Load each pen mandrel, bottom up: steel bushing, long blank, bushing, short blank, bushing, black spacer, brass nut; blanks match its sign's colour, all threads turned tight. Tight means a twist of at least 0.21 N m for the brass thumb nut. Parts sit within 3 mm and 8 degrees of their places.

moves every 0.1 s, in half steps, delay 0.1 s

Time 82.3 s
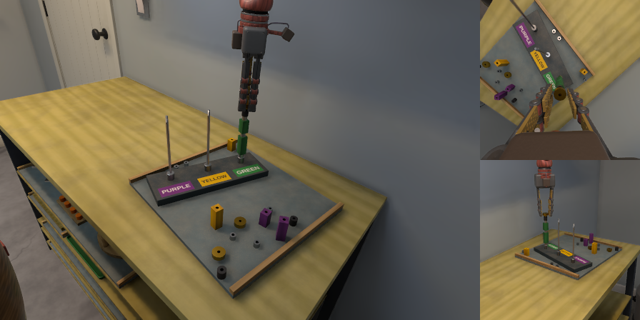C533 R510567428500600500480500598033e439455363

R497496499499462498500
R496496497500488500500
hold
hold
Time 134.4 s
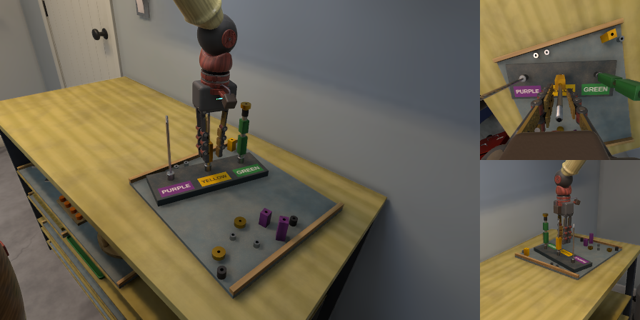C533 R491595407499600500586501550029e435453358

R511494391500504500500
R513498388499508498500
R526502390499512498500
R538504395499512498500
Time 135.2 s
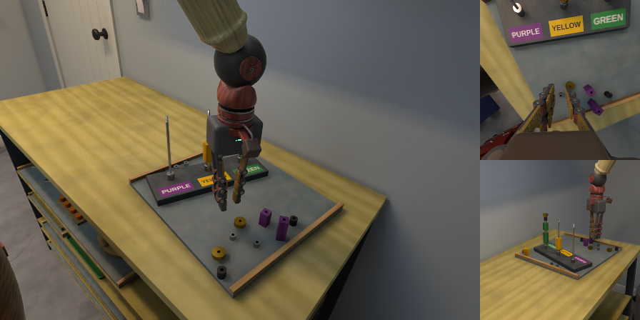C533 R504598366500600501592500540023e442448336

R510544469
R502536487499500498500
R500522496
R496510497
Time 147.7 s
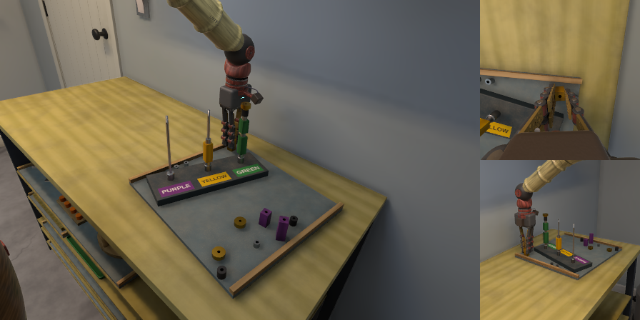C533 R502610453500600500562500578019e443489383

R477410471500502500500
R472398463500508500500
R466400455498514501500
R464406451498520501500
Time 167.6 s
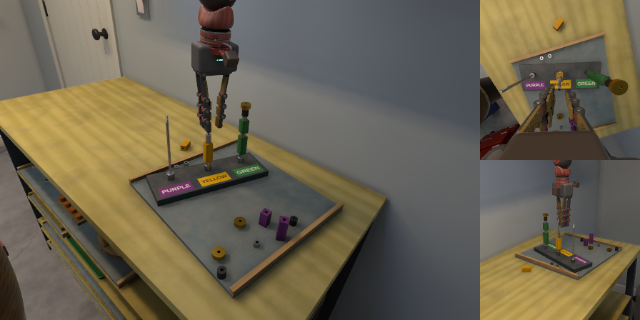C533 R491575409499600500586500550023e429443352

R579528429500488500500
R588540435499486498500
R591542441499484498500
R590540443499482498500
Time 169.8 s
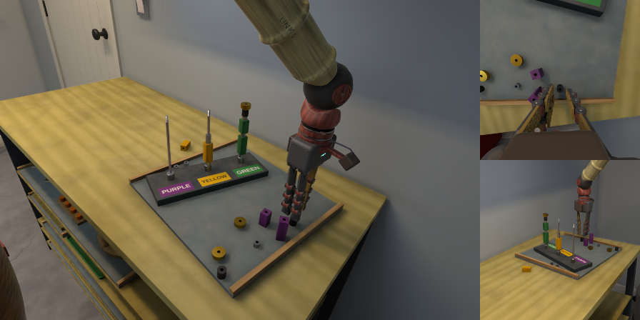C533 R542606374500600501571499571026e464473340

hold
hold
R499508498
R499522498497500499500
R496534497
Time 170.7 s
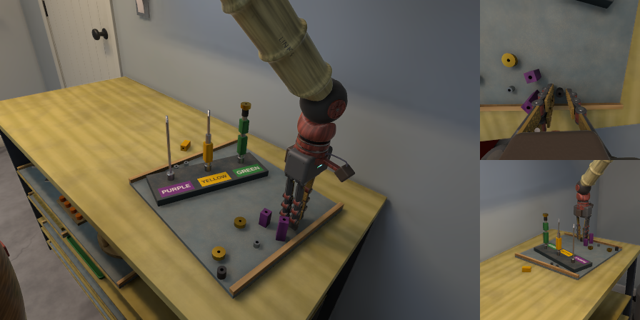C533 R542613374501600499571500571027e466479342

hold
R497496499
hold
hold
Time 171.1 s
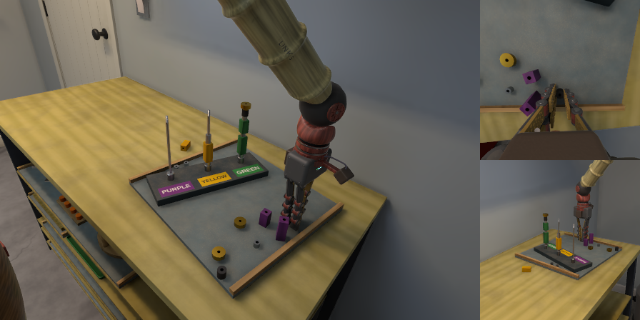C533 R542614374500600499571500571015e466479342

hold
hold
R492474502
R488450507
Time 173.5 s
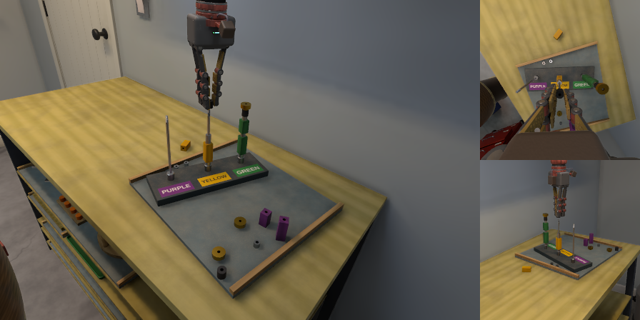C533 R487563416500600500586500550015e424438352

R498498497
hold
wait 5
R498500497
R498502497
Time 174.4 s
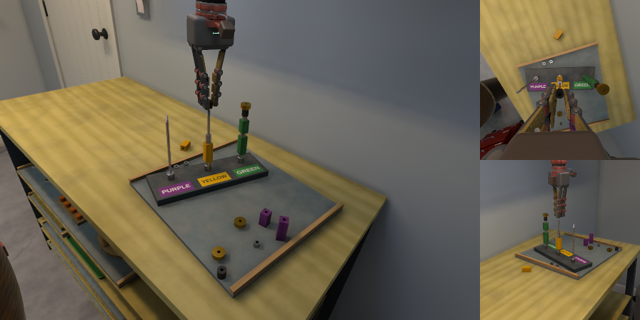C533 R487563415500600500586500550015e424439352

R498504497
R499506498
R499508498
R499508498
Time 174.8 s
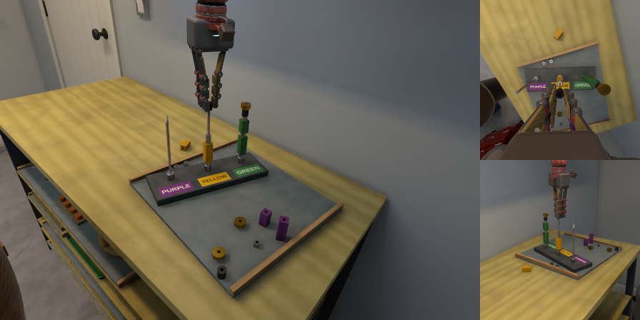C533 R487564415500600500586500550015e424439352

R499506498
R499506498
R499506498
R497506499
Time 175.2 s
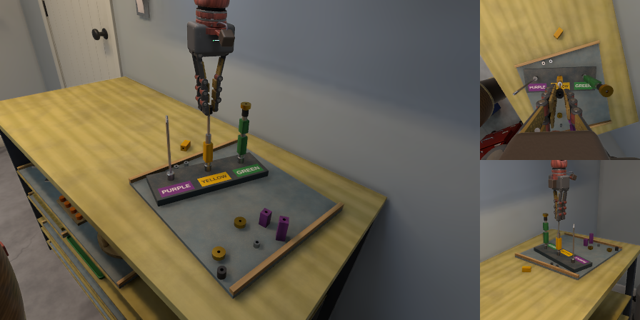C533 R487567415500600500586500550015e425440353

R497506499
R496506497
R498504497
hold
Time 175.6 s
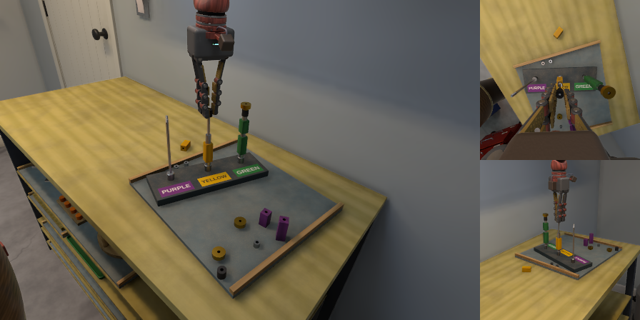C533 R487569415500600500586500550015e425441353

R499498498
hold
hold
R499504498
R499512498
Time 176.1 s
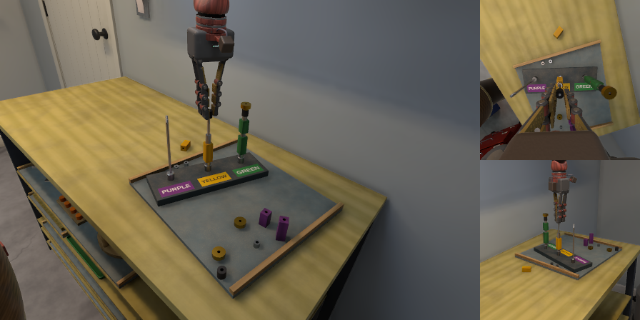C533 R487569415500600500586500550015e426441353

R499514498
R499510498499502498512
hold
R498500497500500500500
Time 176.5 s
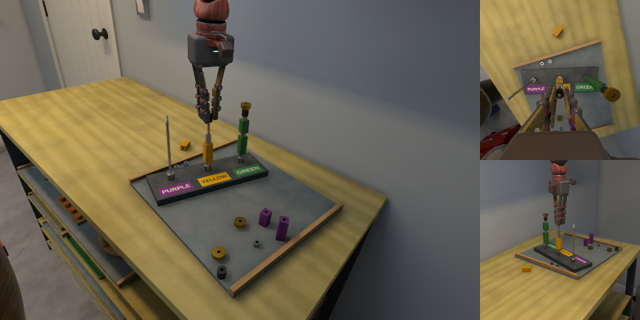C533 R487572415501600500587500550015e426442354

hold
hold
hold
R497496499
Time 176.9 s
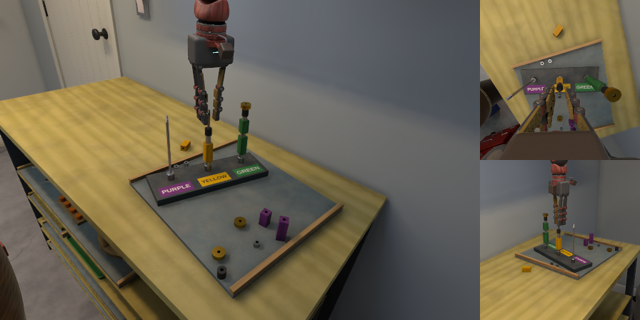C533 R488572415500600500587500550027e427442354

hold
hold
hold
R506494483
R517490465
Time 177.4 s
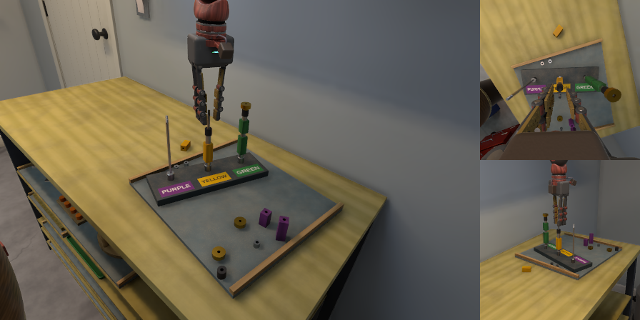C533 R487572415500600500587500550027e427442354

R530490442
R537494427500498500509
R542514415500496500500
R544534414500494500500
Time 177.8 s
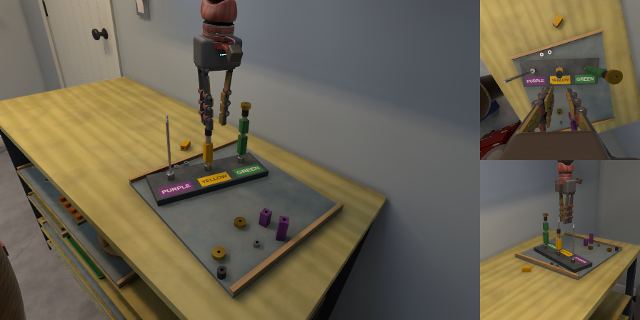C533 R493571405500600500586500550027e429441349

R540558416499492498500
R537566422499490498500
R532574425499490498500
R531574428499490498500
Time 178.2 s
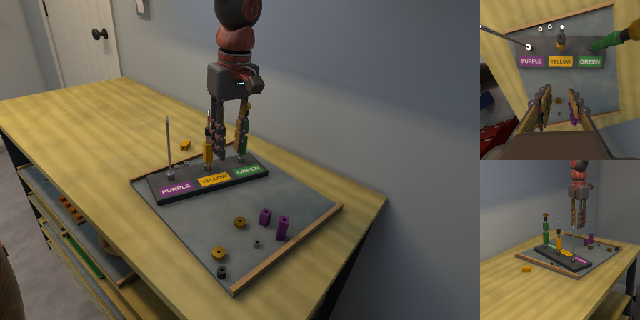C533 R502582389500600500584500555036e436444344

R526574431499490498500
R524568436501492497500
R520560450
R514550463499498498500
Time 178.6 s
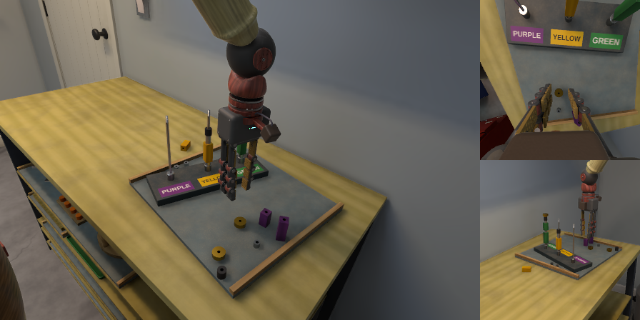C533 R508597375500600500580500561036e445452340

R504536479
R501522490
R498508497
hold
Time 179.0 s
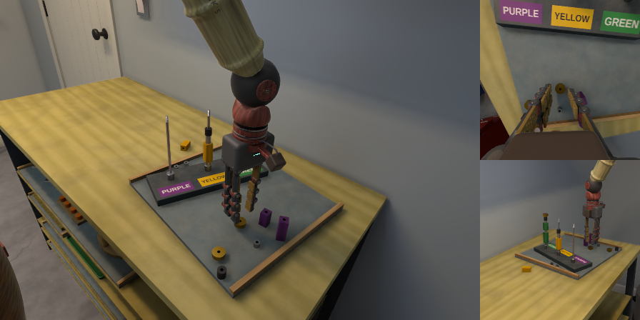C533 R511606370500600500579500561036e449457339

R497496499
hold
hold
hold
hold
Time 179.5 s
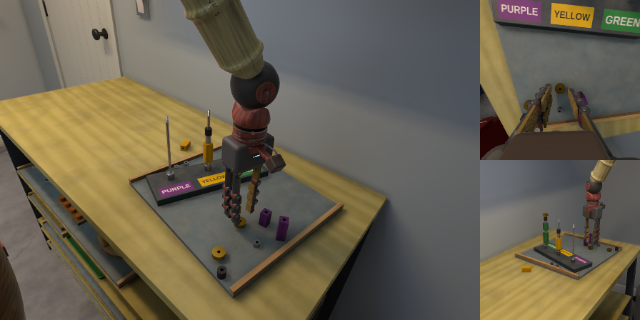C533 R511607370500600500579500561036e449458339

hold
R496496500
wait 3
R499508498
R500522500
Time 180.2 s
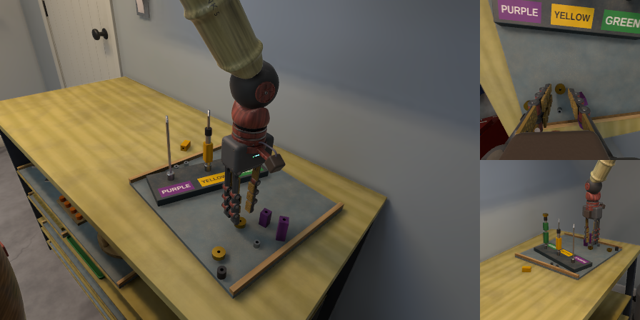C533 R511607370500600500579500561036e449458339

R497532499
R497530499500500500486
R497520499
R497512499
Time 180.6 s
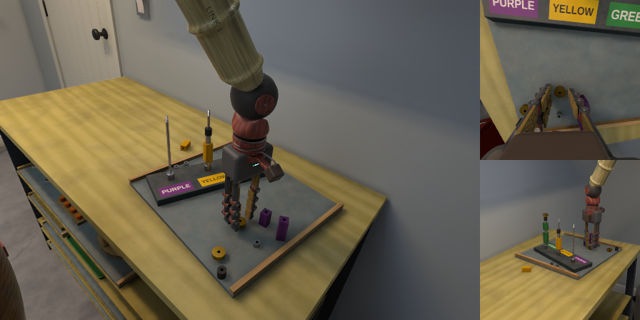C533 R511612370500600500579500561036e452462341

hold
hold
R497496499
hold
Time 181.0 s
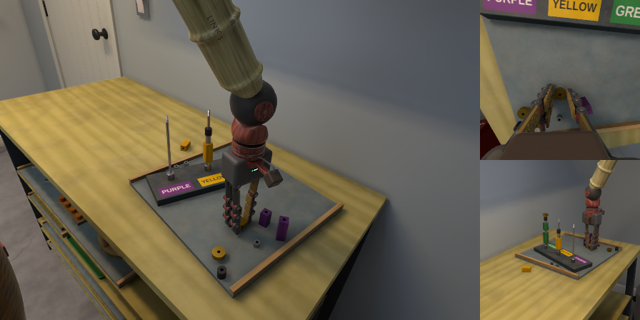C533 R511614370500600500579500561026e452463341

hold
R497496499500500500495
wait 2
R495474503
R493450508
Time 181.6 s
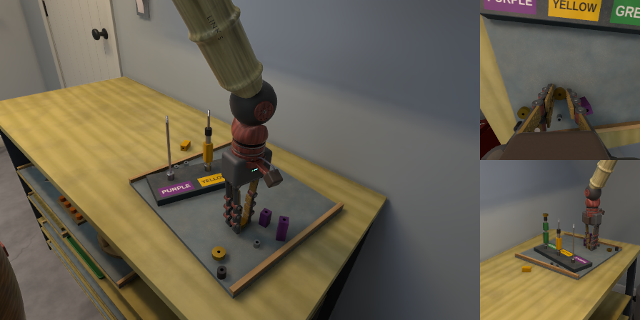C533 R511614370500600500579500561026e453463341

R489420525502498499500
R476408539500494500500
R473402554500484500500
R468404561498472501500
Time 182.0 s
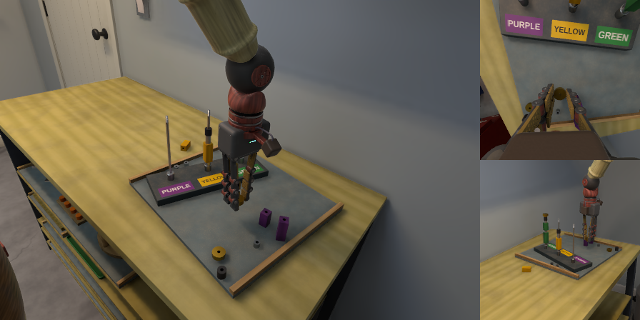C533 R508599375501600500577499563026e446454341

R467408564501464502500
R467408564501458502500
R468408561501456502500
R466408562501456502500
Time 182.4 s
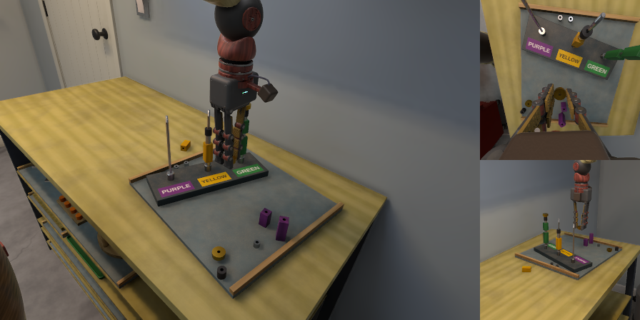C533 R501581388501600500558499581026e436444343

R467414564501458502500
R465424565500462500500
R463444569500468500500
R461464570500476500500
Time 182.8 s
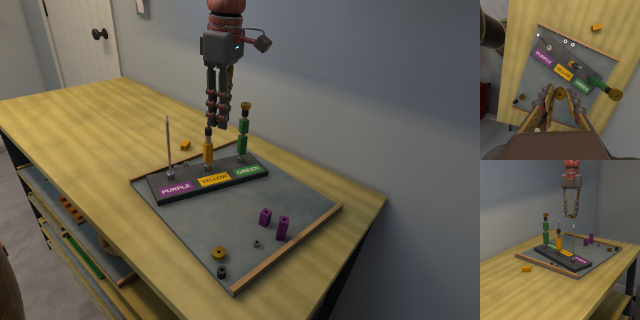C533 R495565401501600500534500594026e428438345

R463486564501486502500
R470496553503492501500
R480502534
R486500517
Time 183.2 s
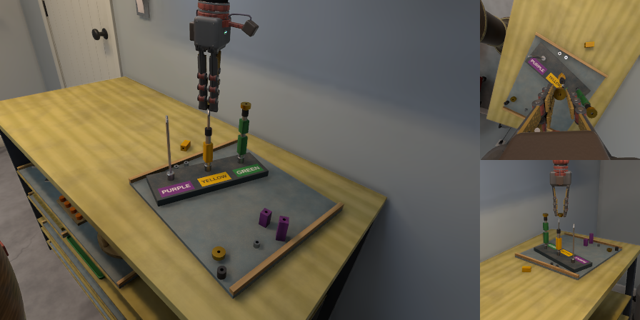C533 R488563414500600500524500597026e424438350

R493498504
R496498500
hold
hold
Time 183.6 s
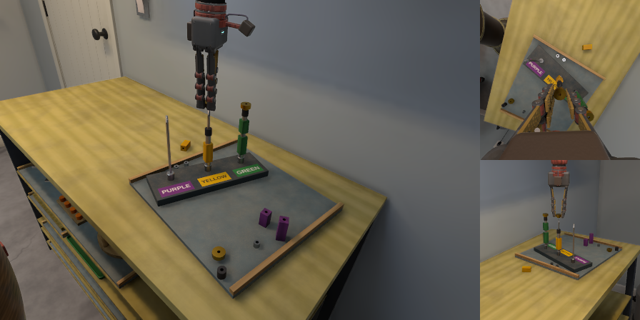C533 R487563415500600501524499597026e424438351

R499496498
hold
hold
R500496496
hold
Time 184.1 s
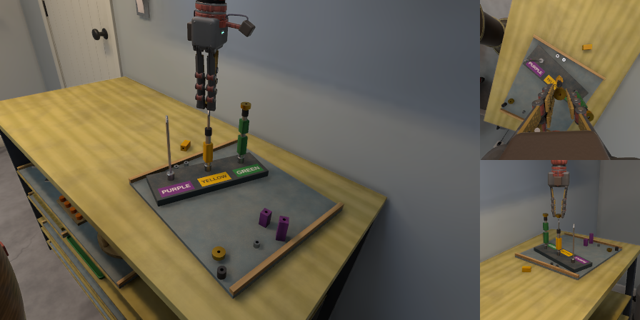C533 R487563415500600501524499597026e424438352

hold
hold
R496498497
R496500497497500499500
R497504499
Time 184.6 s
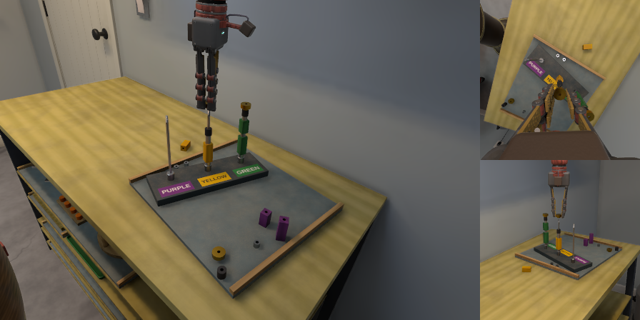C533 R487563415500600501524499597026e424438351

R497506499
R497508499
R499506498
R499506498
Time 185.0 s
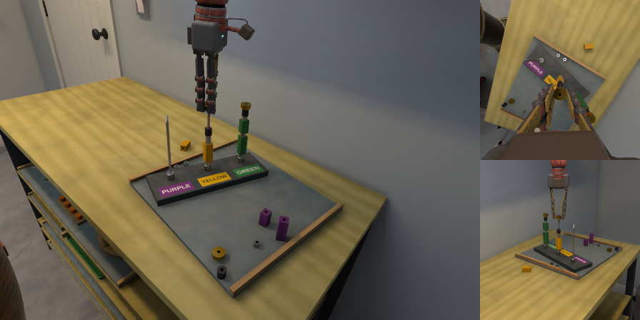C533 R487565415500600500524500597026e424439352

R499506498
hold
R498500497
R498496497
hold
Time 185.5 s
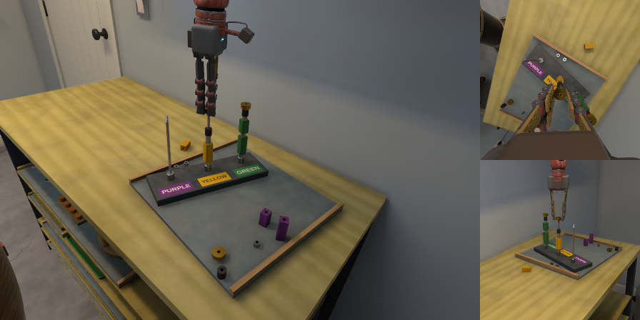C533 R487567415500600500524500597026e425440353

hold
hold
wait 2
R498496497500546500506
R499496498500594500500
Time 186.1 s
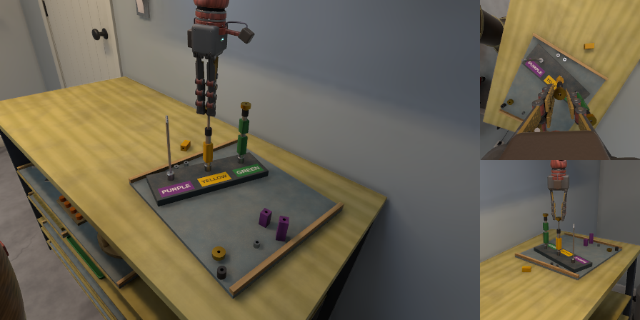C533 R487567415500600500524500597026e425440353

R499496498500618500500
R499496498500620500500
R499496498500620500500
R499496498500620500500
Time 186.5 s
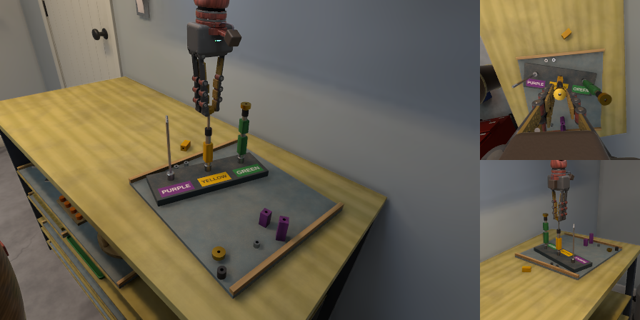C533 R487567415500600500582500557026e425440353

R499496498499620498500
R499496498499620498500
R499496498502618499500
R498496497502618499500
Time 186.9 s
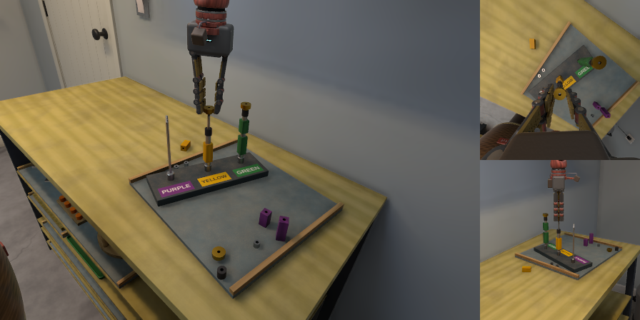C533 R487567415500600499597500477026e425440353

R498496497501620497500
R499496498500620500500
R499498498500620500500
R499498498500620500500
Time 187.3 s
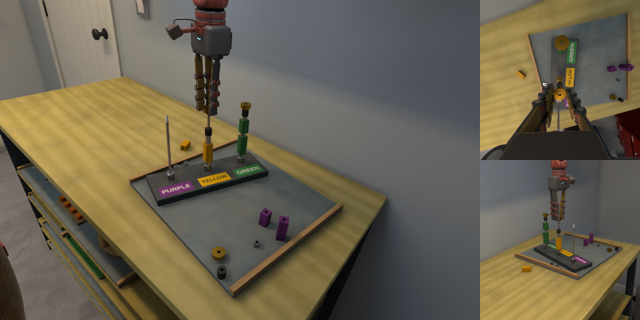C533 R487567415501600500548500412026e425440353

R498498497501620497500
R498498497499618498500
R498498497500618500500
R498498497500620500500
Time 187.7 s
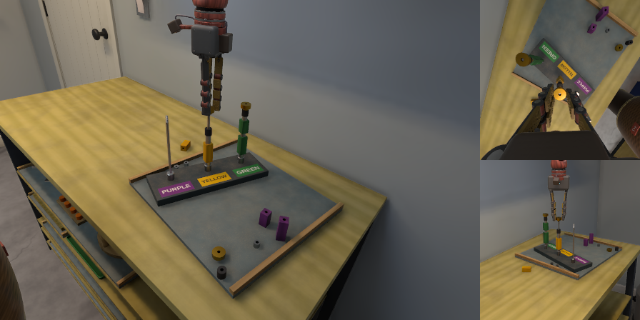C533 R487567415501600499467500405026e425440353

R498498497502620499500
R498498497502620499500
R498498497500620500500
R499498498500620500500
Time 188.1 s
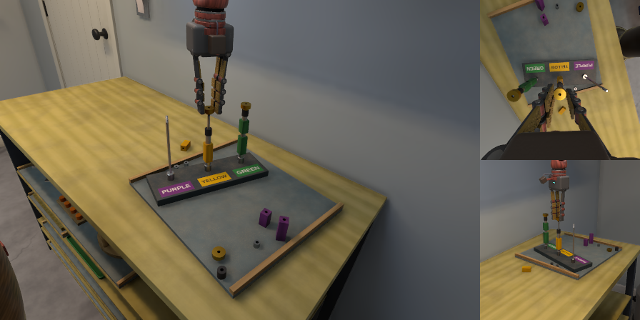C533 R487567415501600500408501461026e425440353

R499498498499620498500
R499498498500614500510
R499498498500578500507
R499498498500530500500
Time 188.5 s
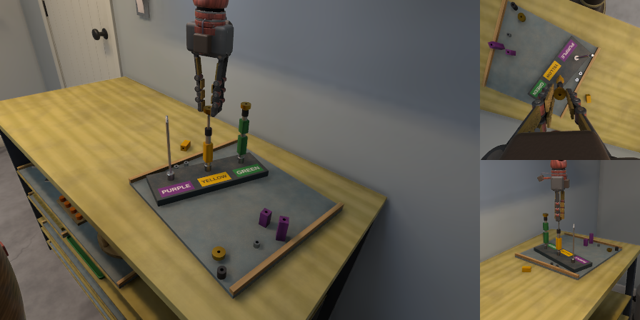C533 R487567415500600500409501541026e425440353

R499498498500464500500
R499498498500414500500
R499496498500386500500
R499496498500380500500
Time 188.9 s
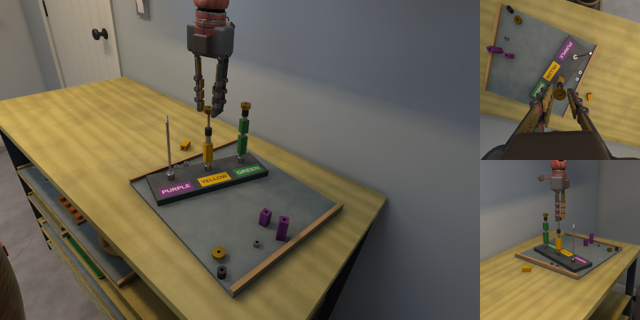C533 R487567415500600499404500529033e425440353

R499496498500380500500
R499496498500380500500
R497496499500380500500
R496496497500380500500
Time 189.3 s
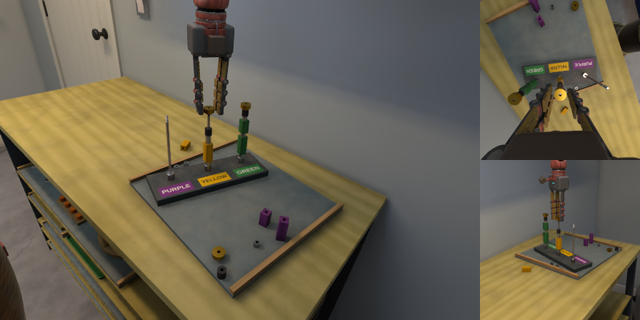C533 R487567415501600499415500448033e425440353

R496496497500382500500
R499496498500382500500
R499496498500380500500
R499498498500380500500
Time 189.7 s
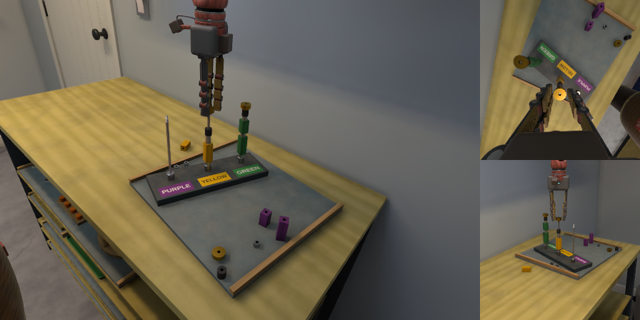C533 R487567415501600500481500402033e425440353

R498498497500380500500
R498496497498380501500
R497496499498380501500
R498496501500382500500
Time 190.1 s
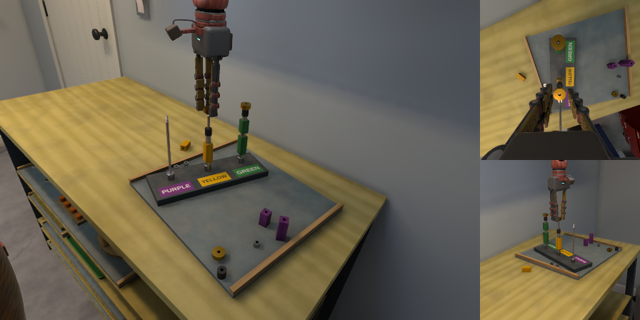C533 R487567415501600500561499420033e425440353

R497498499500382500500
R498496497500380500500
R498496497500380500500
R499496498500380500500
